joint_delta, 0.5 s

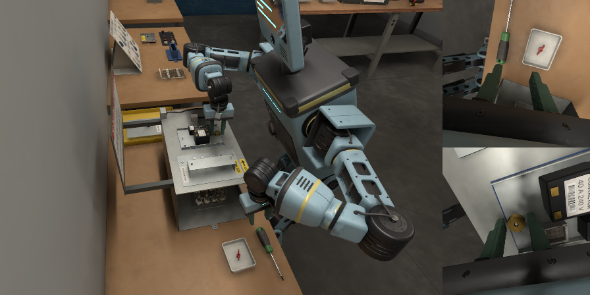R joints 117 26 -85 127 95 -93 16, 338 -65 980, -1 1 -100, 100 -8 -1, 32. L joints 120 82 -94 135 -82 95 -34, 313 350 955, -14 0 -99, 99 6 -14, 42. Torso joints 422. Base. Camera 618 822 1715, -24 -71 -66, -96 27 6

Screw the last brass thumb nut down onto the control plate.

R543514552493574465489500 L500500500500500500501500 B500500500
